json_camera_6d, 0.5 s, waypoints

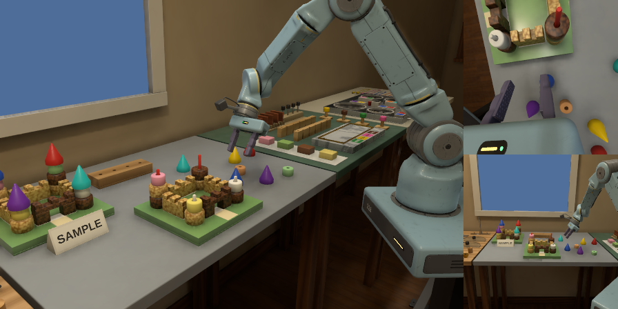R 3 -18 1038, -34 93 -14, -80 -21 56, 45. Camera 439, 1 -95 -33
{"arm": {"position": [0.003, -0.018, 1.038], "rotation": [-0.490, -0.303, -0.817, -0.803, -0.208, 0.558], "gripper": 0.045}}

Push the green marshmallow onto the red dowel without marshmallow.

{"arm": {"position": [0.154, -0.012, 1.156], "rotation": [-0.403, -0.232, -0.885, -0.883, -0.156, 0.443], "gripper": 0.045}}
